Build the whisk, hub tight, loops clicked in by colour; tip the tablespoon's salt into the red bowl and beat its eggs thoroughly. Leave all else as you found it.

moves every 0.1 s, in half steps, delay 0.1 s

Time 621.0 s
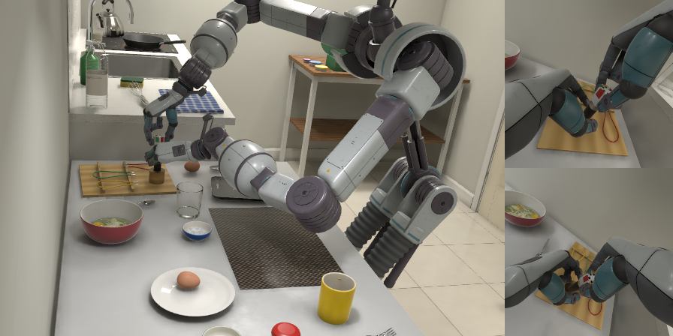C522 R438658696500600501407500462013t524534653i523581655m509556579e501553803 L439674695456557569584500554020t521470653i522414655m509446592e555649581

hold
hold
Rt499513497i502488497 Lt500499500i500501500
Rt500504499i501496499 Lt500496500i500504500
Rt500499500i500501500
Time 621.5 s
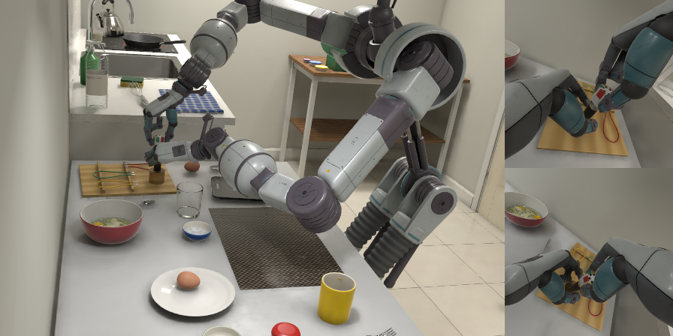C522 R438658696500600500408500462014t523534654i523581655m509556579e502553804 L439674695456557569584500554020t521470653i522414655m509446592e555649581

Lt500496500i500504500
Rt500499500 Lt500497500i500504500
Rt500499500i500501500 Lt500497500i501504500
Rt500497500i500503500 Lt500497500i501504500
Rt499493500i499507500m500499504 Lt500500501i501504500
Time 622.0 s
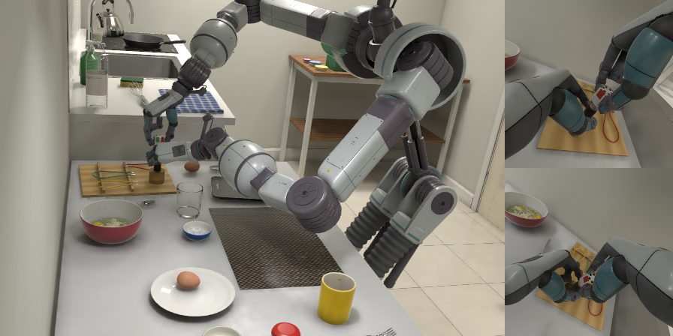C522 R438658696500600500408500462017t523532654i523583655m509556579e502553804 L439674695456557569584500554012t521465653i523420655m509445592e555649581

Rt499491500i498511500m500500507 Lt500502500i500504500
Ri499508500m500500507 Lt500499500i499500500
Rt499496500i499503500m500500508 Lt500495499i500503499m500500499
Rm500499506 Lt501492498i501505498m500501496
Ri500499500m500499505 Lt500496499i500503499
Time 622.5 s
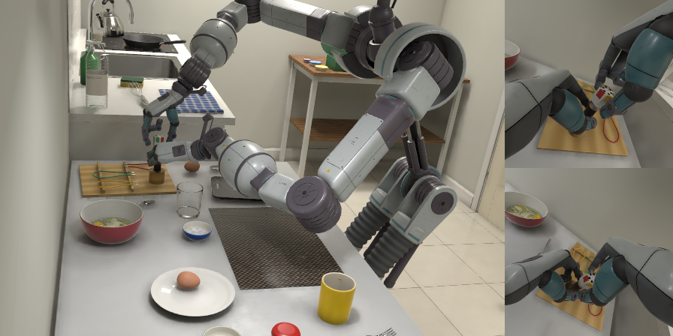C522 R438658696500600500408500462031t522523654i521594655m509555587e502553804 L439674695456557569584500554010t521464653i523423655m509445592e555649581

R500496500 Lt500496499i500503499m500500496
R500488500m500500502 Lm500500496
R498478501 Li500504499m500500496
R497470502500498500500 Lm500500496
R495464506500492500500 Lt501495499i501504499
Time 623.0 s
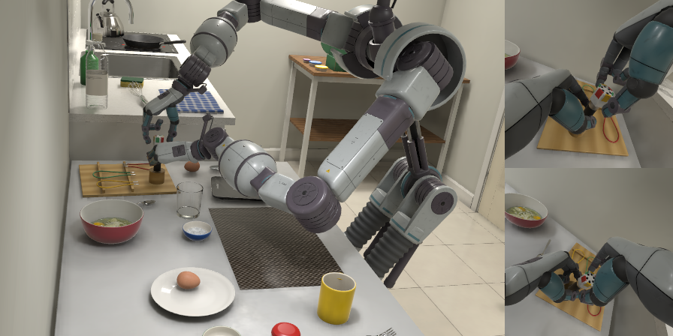C522 R438656696500600500408500462031t522522654i521593655m509554593e502552804 L439674695456557569584500554008t521463653i524423654m509446586e555649581

R493462510500486500500 Lm500499498
R489464515500482500500e520502528 Li501505499m500499498
R489472515500482500500e519504526
R490484514499484498500
R491486509498488501500 Lm500500499
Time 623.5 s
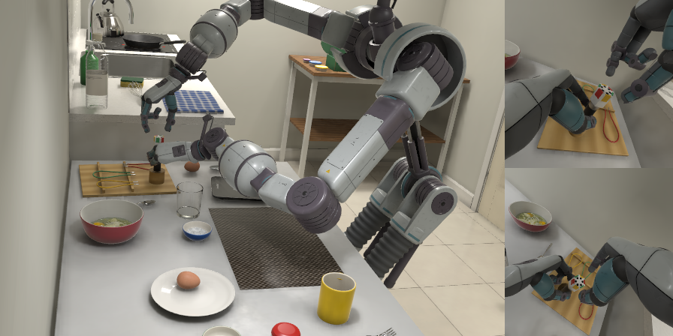C522 R436647699500600500413501451031t522522654i521593655m509554593e506551809 L439674695456557569584500554008t521463653i524424654m509445582e555649581

R498496504 Lt501494499
Lm500500498
hold
Li501506499
Lt501494499m500500499
